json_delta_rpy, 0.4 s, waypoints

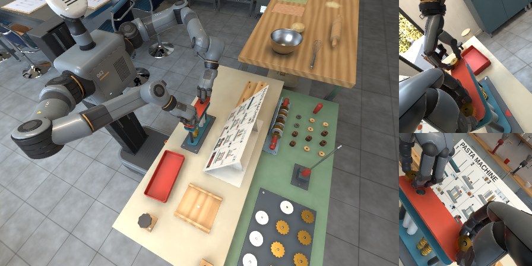R 542 -57 211, -1 0 -100, 94 33 -1, 21, tips 14 27 123, 25 65 124, 6 64 124, -13 40 63. L 543 112 213, 1 1 -100, -7 100 0, 21, tips 18 -27 123, 25 -66 125, 6 -64 124, -13 -40 63. Base. Camera 814 -448 857, -26 47 -85, 91 42 -5

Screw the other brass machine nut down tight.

{"right": {"position": {"x": 0.7, "y": 2.5, "z": 0.4}, "rotation": {"roll": 0.0, "pitch": -0.2, "yaw": -45.4}, "grip": 0.05, "thumb": {"thumb_x": 4.2, "thumb_y": 12.2, "thumb_z": -2.8}, "index": {"index_x": 0.1, "index_y": -3.5, "index_z": -1.0}, "middle": {"middle_x": 0.0, "middle_y": -6.4, "middle_z": -2.4}, "ring": {"ring_x": 0.0, "ring_y": 0.0, "ring_z": -4.1}}, "left": {"position": {"x": -1.0, "y": 1.3, "z": 0.1}, "rotation": {"roll": -0.1, "pitch": 0.2, "yaw": -45.2}, "grip": 0.04, "thumb": {"thumb_x": -1.0, "thumb_y": -10.5, "thumb_z": -2.9}, "index": {"index_x": -1.1, "index_y": 8.2, "index_z": -2.0}, "middle": {"middle_x": 0.0, "middle_y": 5.2, "middle_z": -2.0}, "ring": {"ring_x": 0.0, "ring_y": 0.0, "ring_z": -4.1}}}
